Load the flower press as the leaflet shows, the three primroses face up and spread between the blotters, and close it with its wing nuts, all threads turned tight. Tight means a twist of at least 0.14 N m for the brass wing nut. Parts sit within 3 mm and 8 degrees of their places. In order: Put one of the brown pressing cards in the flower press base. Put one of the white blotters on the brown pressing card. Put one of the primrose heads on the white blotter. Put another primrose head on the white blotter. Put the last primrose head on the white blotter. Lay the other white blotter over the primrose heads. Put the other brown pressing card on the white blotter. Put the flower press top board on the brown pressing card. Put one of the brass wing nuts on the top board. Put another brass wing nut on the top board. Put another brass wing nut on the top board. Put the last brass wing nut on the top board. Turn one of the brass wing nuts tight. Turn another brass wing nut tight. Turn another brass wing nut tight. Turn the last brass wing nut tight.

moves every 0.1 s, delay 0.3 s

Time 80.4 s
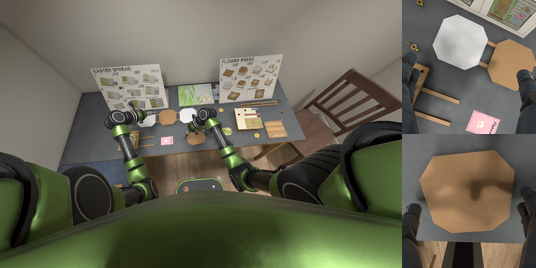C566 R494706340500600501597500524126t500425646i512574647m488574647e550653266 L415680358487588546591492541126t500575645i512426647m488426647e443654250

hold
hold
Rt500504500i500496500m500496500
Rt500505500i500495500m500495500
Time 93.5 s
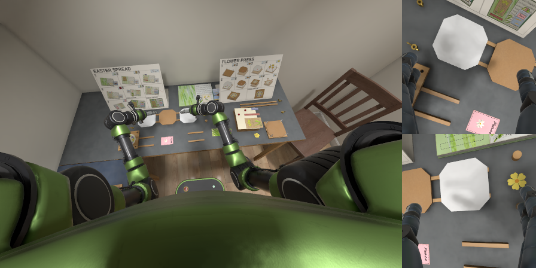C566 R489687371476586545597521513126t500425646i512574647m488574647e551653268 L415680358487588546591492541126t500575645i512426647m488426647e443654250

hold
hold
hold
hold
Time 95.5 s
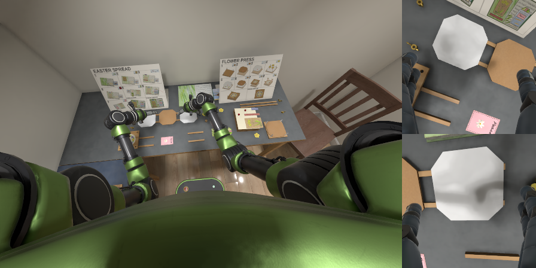C566 R483699377487597522599510513126t500425646i512574647m488574647e542647285 L415680358487588546591492541126t500575645i512426647m488426647e443654250

R497514507490501494500
R498514503
R500514500
R501513499
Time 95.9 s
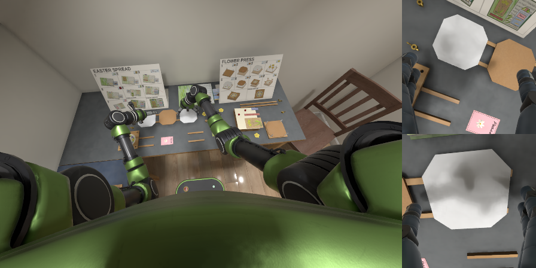C566 R481704381498600503599501511126t500425646i512574647m488574647e535636301 L415680358487588546591492541126t500575645i512426647m488426647e443654250

R501509499
hold
hold
hold
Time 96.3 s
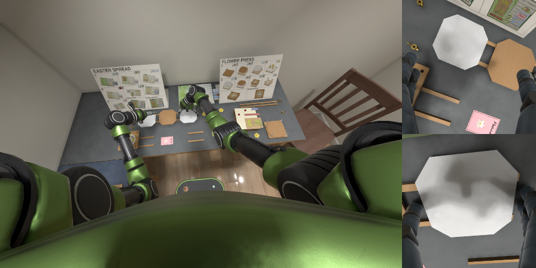C566 R480709382500600500599500511126t500425646i512574647m488574647e532632307 L415680358487588546591492541126t500575645i512426647m488426647e443654250

Rt500504500i500496500m500495500
Ri500495500
Rt500504500
Rt500504500i500496500m500496500
Rt500505500i500496500m500496500
Rt500501500i500499500m500499500
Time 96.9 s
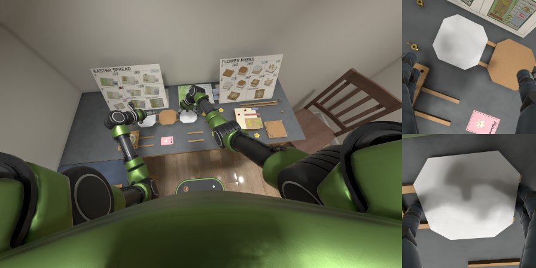C566 R480709382500600500599500511125t500428646i512571647m488571647e532631307 L415680358487588546591492541126t500575645i512426647m488426647e443654250

Rt500504502i500497501m500498501
Rt500507503i500495502m500495502
Rm500495502
Rt500507502i500494502m500494502
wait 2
R501491499
R503482499
R511474498503502501500
R523470496506505503500
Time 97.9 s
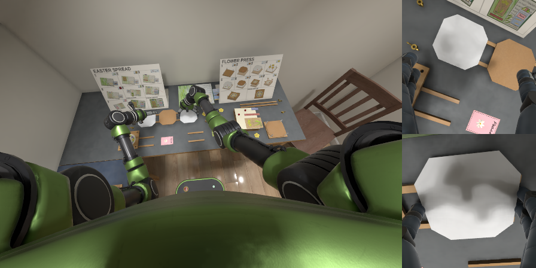C566 R480709382500600500599500511120t500431646i512568647m488569647e532632307 L415680358487588546591492541126t500575645i512426647m488426647e443654250

R540471492511509505500
R554471489515512507500
R563472487517513508500
R567473486518514508500
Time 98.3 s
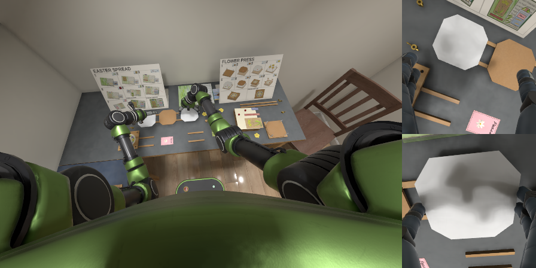C566 R484702381499600504600501508120t500431646i512568647m488568647e535635303 L415681358487588546591492541126t500575645i512426647m488426647e443654250

R569474486518515508500
R569475487518516508500
R571477487517517507500
R572479487515517506500
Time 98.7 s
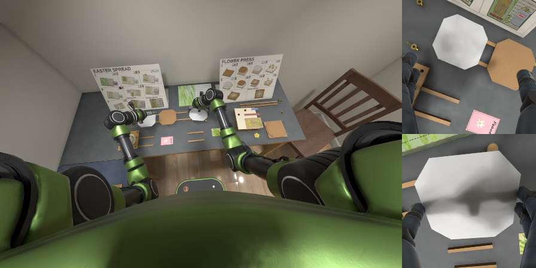C566 R502694379492597522599509495120t500431646i512568647m488568647e546648285 L415680358487588546591492541126t500575645i512426647m488426647e443654250

R573483487513518505500
R574487487510519504500
R574491488507520503500
R574494488504521502500
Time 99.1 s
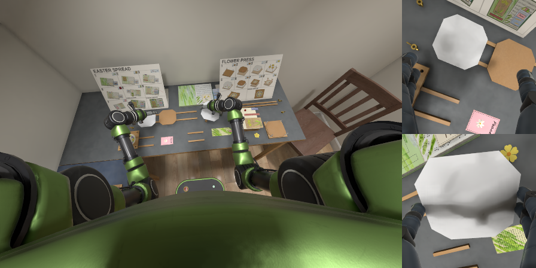C566 R523687375490591540596519480120t500431646i512568647m488568647e555653267 L415680358487588546591492541126t500575645i512426647m488426647e443654250

R573497488502521502500
R573498488501521501500
R574499488500521501500
R574499488500521501500
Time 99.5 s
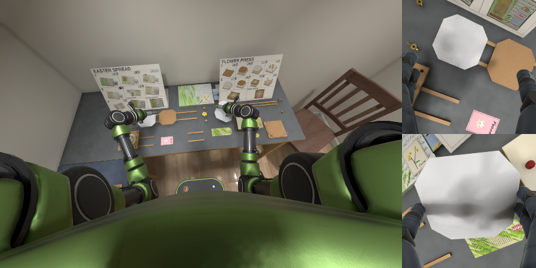C566 R546684372495588548589525463120t500431646i512568647m488568647e557655255 L415680358487588546591492541126t500575645i512426647m488426647e443654250

R574500488500521501500
R574500488500521501500
R574501488499521502500
R574501489498521502500
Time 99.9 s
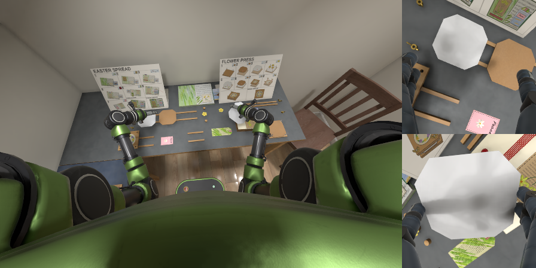C566 R569684369504587548578527444120t500431646i512568647m488568647e557655250 L415680358487588546591492541126t500575645i512426647m488426647e443654250

R574503489496521503500
R574506489493521504500
R573509489491520505500
R572511490488520507500
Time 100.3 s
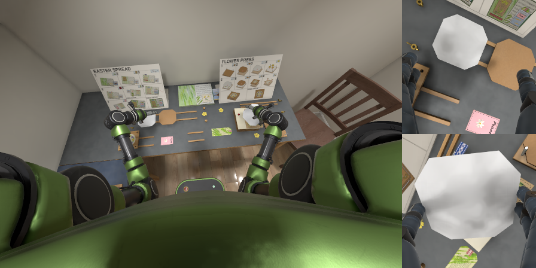C566 R592684366512588546564528428120t500431646i512568647m488568647e557655251 L415680359487588546591492541126t500575645i512426647m488426647e443654250

R571513490486519508500
R569515491485518509500
R567516491484517510500
R565517491484516510500
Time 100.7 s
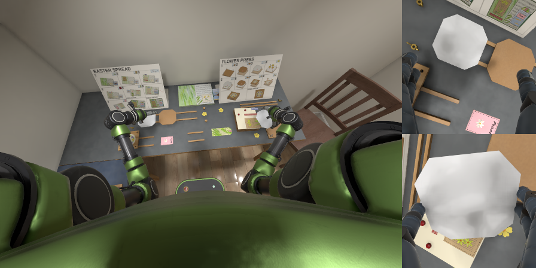C566 R614687362515593534545524414120t500431646i512568647m488568647e562654258 L415680359487588546591492541126t500575645i512426647m488426647e443654250

R564516491484516510500
R560515491485515510500
R550512492487513508500
R538508494491510506500
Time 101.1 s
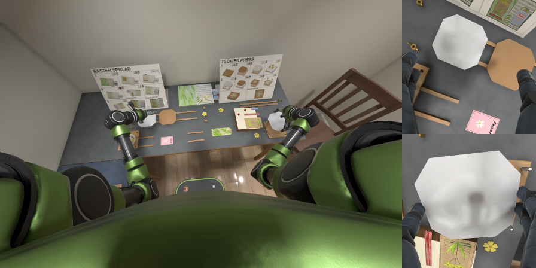C566 R635693359509598515526513404120t500431646i512568647m488568647e574651269 L415680358487588546591492541126t500575645i512426647m488426647e442654250

R523504496494506503500
hold
hold
R500499499500500500500
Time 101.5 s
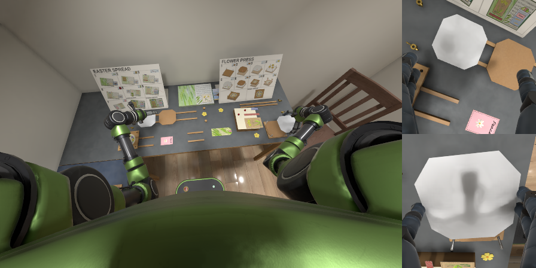C566 R650697357501600501513501401120t500431646i512568647m488568647e587645279 L415680358487588546591492541126t500575645i512426647m488426647e442654250

hold
hold
R491499498
R483499497
R475500496
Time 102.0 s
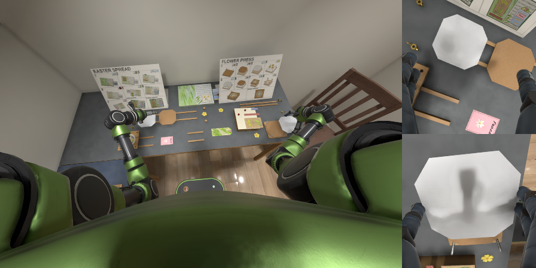C566 R652697357500600500511500401120t500431646i512568647m488568647e590644281 L415680358487588546591492541126t500575645i512426647m488426647e442654250

R471500495
R469500495
R468500494
R469500495
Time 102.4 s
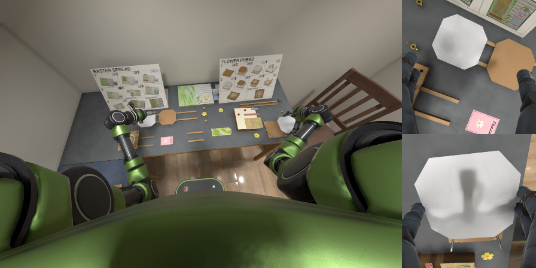C566 R648698356500600500511500401120t500431646i512568647m488568647e587645279 L415680358487588546591492541126t500575645i512426647m488426647e442654250

R471501495500501500500
R478504496
R486506497
R494509498
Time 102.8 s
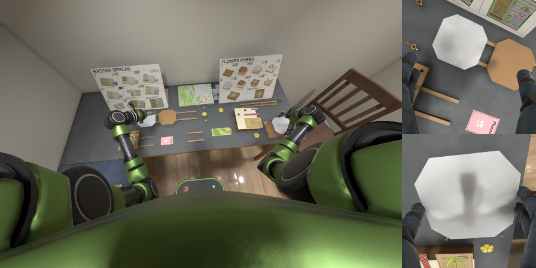C566 R639698355500600500511500401120t500431646i512568647m488568647e581648275 L415680358487588546591492541126t500575645i512426647m488426647e442654250

R498512499
R499516499
R499520499
R500519499
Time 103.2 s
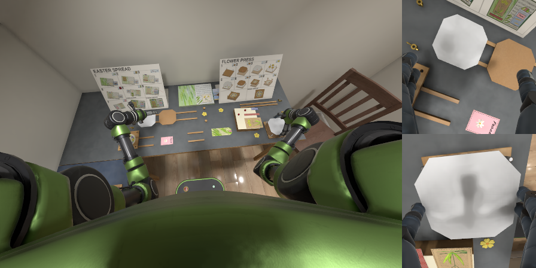C566 R634700354500600500510500401120t500431646i512568647m488568647e577650273 L415680358487588546591492541126t500575645i512426647m488426647e443654250

R499515499
R500509499501500500500
Rt500505501i500495501m500496501
Rt500501500i500498500m500498500
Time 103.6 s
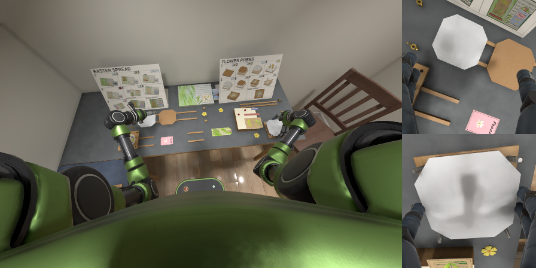C566 R633705354500600500510499401120t500431646i512568647m488568647e577650273 L415680358487588546591492541126t500575645i512426647m488426647e442654250

Rt500499500i500501500m500501500
Rt500498500i500502500m500502500
Rt500497501i500503501m500503501
hold
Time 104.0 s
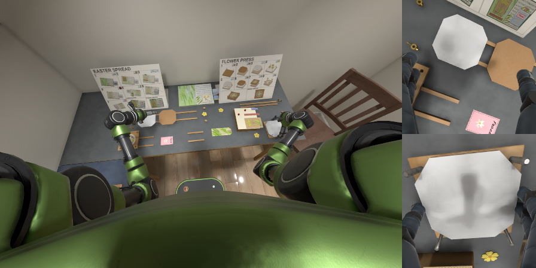C566 R634707354500600500510500401121t500431646i512569647m488569647e577650273 L415680358487588546591492541126t500575645i512426647m488426647e443654250

Rt500498500
Rt500499500
Ri500501500
Rt500499500
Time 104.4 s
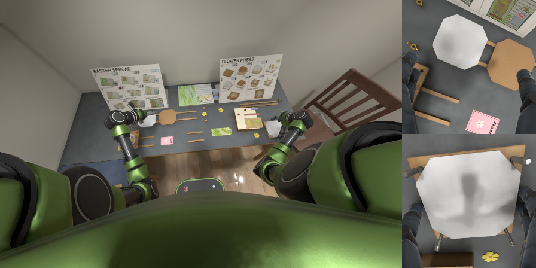C566 R633708354500600500510500401126t500427646i512573647m488573647e577650272 L415680358487588546591492541126t500575645i512426647m488426647e442654250

hold
hold
Ri500499500
hold
R499499499
hold
R498499499
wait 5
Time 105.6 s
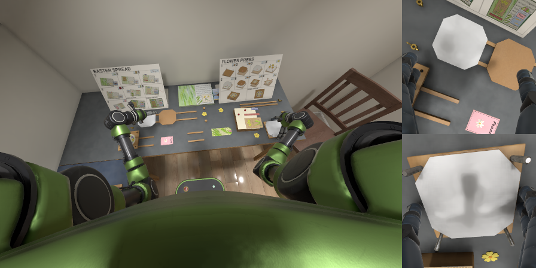C566 R633708354500600500510500401126t500426646i512573647m488573647e577650272 L415680358487588546591492541126t500575645i512426647m488426647e442654250

Ri500501500
Rm500501499
Rt500499499
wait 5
R500490499
R500480499
R500469499
R499464499t500505500i500496499m500496500
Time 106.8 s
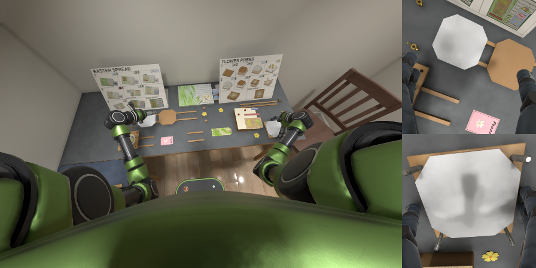C566 R633708354500600500510500401126t500425645i512574647m488574647e577650272 L415680358487588546591492541126t500575645i512426647m488426647e442654250

R493462500501498499500t500513500i500488499m500488500
R485464501504496498500t500512500m500488500
R469468504508493496500t500511500i500489500m500489500
R454473506512489495500t500512500i500488500m500489500
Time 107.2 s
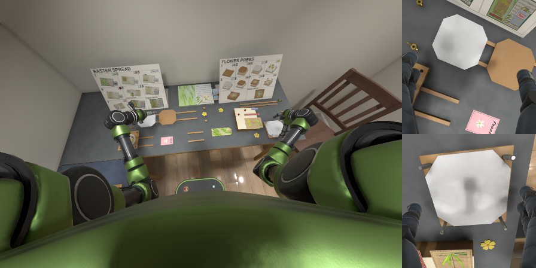C566 R633699354500600501510501401125t500428646i512571647m488571647e577650272 L415680358487588546591492541126t500575645i512426647m488426647e442654250

R442476507515486493500t500512500i500488500m500489500
R435478508517485492500t500511500i500488500m500489500
R433479508518484492500t500511496i500488496m500489497
R432479509518484492500t500512492i500488492m500489493
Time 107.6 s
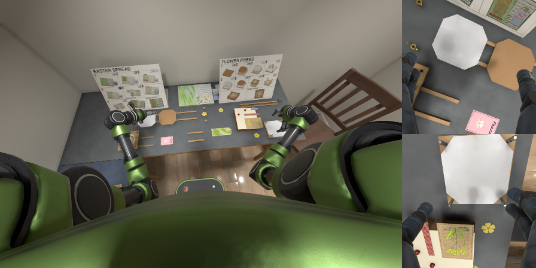C566 R624689356504600509518508402094t500444646i512555647m488555647e572652269 L415680358487588546591492541126t500575645i512426647m488426647e442654250

R430481509517483493500t500513486i500487485m500487487
R429483510516483494500t500512488i500488488m500488487
R428486510513482495500t500507494i500496496m500494495
R427488511511482496500t500502499i500499500m500499500
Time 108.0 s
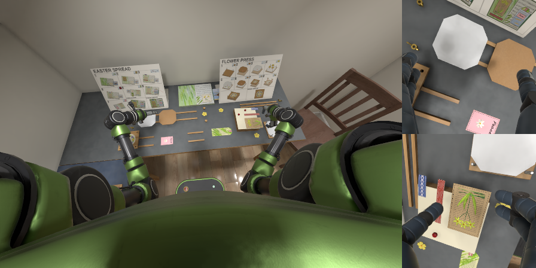C566 R604683359510595528536523410063t500459640i512539641m488540642e562655258 L415680358487588546591492541126t500575645i512426647m488426647e443654250

R426491511508482497500t500501498i500499498m500499498
R426494511506481499500t500502498i500497498m500497497
R427497512504481499500i500498498
R427499512502481500500t500502499i500498499m500498498
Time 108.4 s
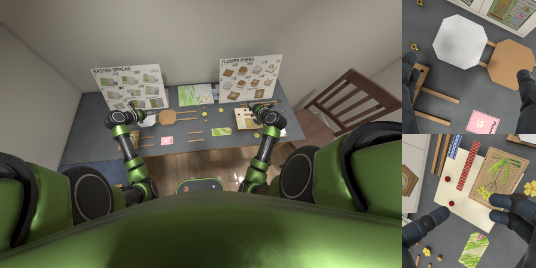C566 R581678363509590543553532422047t500468632i512532633m488532634e556655248 L415680359487588546591492541126t500575645i512426647m488426647e443654250

R427500512501481500500t500504499i500497499m500500499
R426499512501481501500t500501500i500499500m500499500
R426501512501481501500m500499500
R427503512501481501500
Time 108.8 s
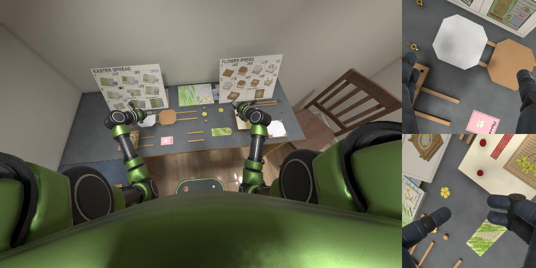C566 R558678367502588547568534435041t500470630i512529631m488529631e556655246 L415680359487588546591492541126t500575645i512426647m488426647e443654250

R428511512501482500500
R432519512502483500500
R441532510502485501500
R453541507502488501500
